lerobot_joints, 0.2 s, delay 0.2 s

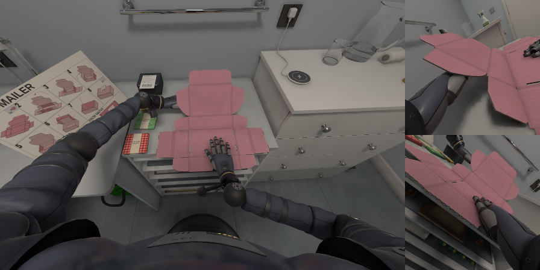R joints 17 33 -74 117 -33 -67 77, 409 -39 723, 39 9 -92, 90 18 40, 32, tips 55 105 73, 26 147 92, 3 158 96, -18 149 92, -41 125 81. L joints 53 29 -61 53 127 -50 -75, 646 113 789, 7 -48 -87, -44 77 -46, 30, tips 54 -104 75, 27 -144 97, 4 -153 102, -18 -145 98, -39 -121 88. Torso joints 654. Base. Camera 118 4 1355, 57 3 -82, 6 -100 0
{"right_j1.pos": 16.6, "right_j2.pos": 32.7, "right_j3.pos": -74.1, "right_j4.pos": 117.1, "right_j5.pos": -32.8, "right_j6.pos": -66.8, "right_j7.pos": 76.9, "right_grip.pos": 34, "right_thumb_x.pos": 54.8, "right_thumb_y.pos": 105.3, "right_thumb_z.pos": 72.6, "right_index_x.pos": 26.0, "right_index_y.pos": 147.5, "right_index_z.pos": 91.8, "right_middle_x.pos": 3.4, "right_middle_y.pos": 158.1, "right_middle_z.pos": 96.0, "right_ring_x.pos": -18.4, "right_ring_y.pos": 148.9, "right_ring_z.pos": 92.1, "right_little_x.pos": -40.8, "right_little_y.pos": 125.2, "right_little_z.pos": 81.4, "left_j1.pos": 52.7, "left_j2.pos": 29.5, "left_j3.pos": -60.6, "left_j4.pos": 52.9, "left_j5.pos": 126.9, "left_j6.pos": -49.7, "left_j7.pos": -74.5, "left_grip.pos": 31, "left_thumb_x.pos": 54.2, "left_thumb_y.pos": -103.8, "left_thumb_z.pos": 74.6, "left_index_x.pos": 27.0, "left_index_y.pos": -143.7, "left_index_z.pos": 96.5, "left_middle_x.pos": 4.2, "left_middle_y.pos": -153.4, "left_middle_z.pos": 101.8, "left_ring_x.pos": -17.7, "left_ring_y.pos": -145.0, "left_ring_z.pos": 97.7, "left_little_x.pos": -39.5, "left_little_y.pos": -120.9, "left_little_z.pos": 87.9, "t1.pos": 654.3, "forward.pos": 0.0, "left.pos": 0.0, "turn_left.pos": 0.0}

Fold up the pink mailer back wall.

{"right_j1.pos": 17.8, "right_j2.pos": 32.5, "right_j3.pos": -74.1, "right_j4.pos": 115.0, "right_j5.pos": -26.1, "right_j6.pos": -66.7, "right_j7.pos": 74.5, "right_grip.pos": 18, "right_thumb_x.pos": 54.8, "right_thumb_y.pos": 102.4, "right_thumb_z.pos": 77.5, "right_index_x.pos": 27.2, "right_index_y.pos": 140.1, "right_index_z.pos": 99.3, "right_middle_x.pos": 6.5, "right_middle_y.pos": 144.7, "right_middle_z.pos": 110.6, "right_ring_x.pos": -16.4, "right_ring_y.pos": 138.6, "right_ring_z.pos": 103.4, "right_little_x.pos": -40.6, "right_little_y.pos": 123.4, "right_little_z.pos": 81.7, "left_j1.pos": 59.8, "left_j2.pos": 39.6, "left_j3.pos": -69.1, "left_j4.pos": 73.1, "left_j5.pos": 118.7, "left_j6.pos": -48.8, "left_j7.pos": -57.2, "left_grip.pos": 31, "left_thumb_x.pos": 56.4, "left_thumb_y.pos": -104.0, "left_thumb_z.pos": 73.4, "left_index_x.pos": 26.9, "left_index_y.pos": -142.9, "left_index_z.pos": 96.5, "left_middle_x.pos": 3.9, "left_middle_y.pos": -153.0, "left_middle_z.pos": 102.1, "left_ring_x.pos": -17.7, "left_ring_y.pos": -145.0, "left_ring_z.pos": 97.7, "left_little_x.pos": -39.8, "left_little_y.pos": -122.5, "left_little_z.pos": 85.5, "t1.pos": 653.0, "forward.pos": 0.0, "left.pos": 0.0, "turn_left.pos": 0.0}
